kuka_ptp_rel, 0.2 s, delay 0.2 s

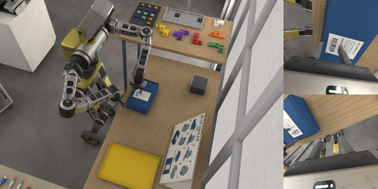R joints 112 68 -123 132 -87 66 -109, 322 -219 163, 0 17 -98, -19 -97 -17, 60. L joints 91 8 -109 91 -84 72 -10, 384 -22 103, -9 0 -100, 100 -1 -9, 50. Torso joints 451. Base. Camera 758 -1014 1579, -18 54 -82, 93 36 3

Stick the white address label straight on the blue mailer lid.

R: PTP_REL {A1 0.01, A2 0.07, A3 -0.01, A4 0.01, A5 0.00, A6 0.01, A7 -0.05}
L: PTP_REL {A1 0.01, A2 0.59, A3 -0.69, A4 -1.32, A5 -2.25, A6 -1.12, A7 -1.19}
L: GRIP(29.2)
